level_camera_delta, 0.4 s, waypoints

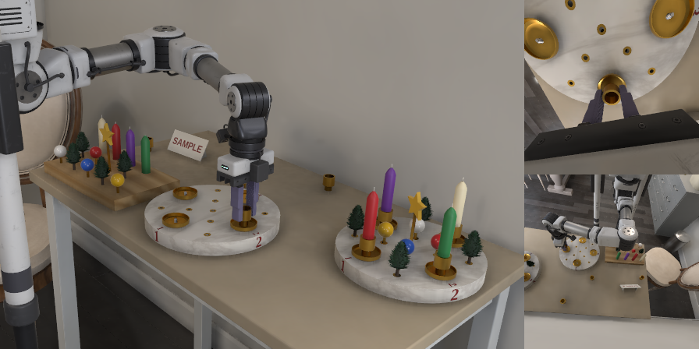R -11 511 1085, 0 100 -1, 67 0 74, 28. Base. Camera 575, 2 37 93, 100 -5 0

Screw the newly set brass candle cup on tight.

R500498500500500500515 B500500500
